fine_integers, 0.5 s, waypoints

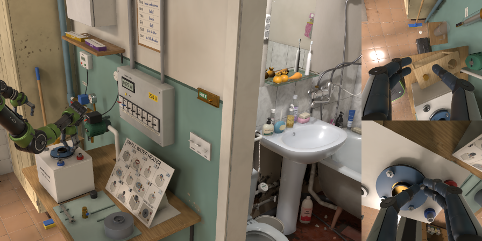R 580 57 236, 1 -1 -100, 35 -94 2, 6, tips 0 -12 146, 12 11 147, -12 11 147. L 551 439 322, 31 14 -94, 87 -44 22, 42, tips 0 30 146, 12 -28 146, -12 -29 147. Base. Camera -408 -1610 1207, 68 62 -40, 67 -74 1
57988,5749,23588,30751,5583,153,628,0,-1217,14554,1151,1145,14703,-1152,1098,14676,55052,43942,32152,25696,16361,5352,4159,0,3003,14559,1151,-2846,14637,-1152,-2885,14658,0,0,0

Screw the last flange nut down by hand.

57971,5859,23421,30836,5912,81,46,0,487,13765,1151,-333,14114,-1151,-312,14036,54986,43941,32163,25698,16362,5351,4199,0,2988,14502,1152,-2869,14644,-1152,-2904,14665,-11,-69,2
